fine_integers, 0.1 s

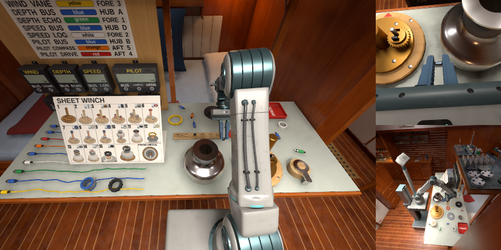R 439 -17 100, -70 0 -71, -1 100 1, 13. Base. Head -1 47. Camera 3 149 647, 68 -1 -73, -1 -100 0
43863,-1670,10003,117,-23645,-45,1258,0,0,0,-137,8232

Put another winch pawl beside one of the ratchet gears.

39918,-5394,11395,175,-23640,110,861,-9,0,-1,-137,8232
